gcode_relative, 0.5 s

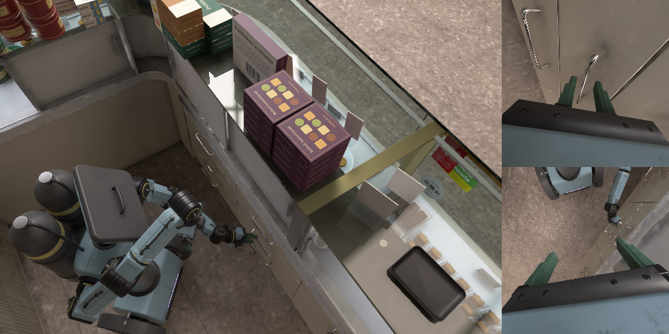R 353 51 803, 0 0 -100, 0 100 0, 110. L 518 301 114, 81 28 -52, 39 40 83, 32. Camera 615 -345 2019, -9 49 -87, 98 22 2

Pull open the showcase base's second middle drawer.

T2 G91 G1 X16.4 Y4.6 Z-10.2
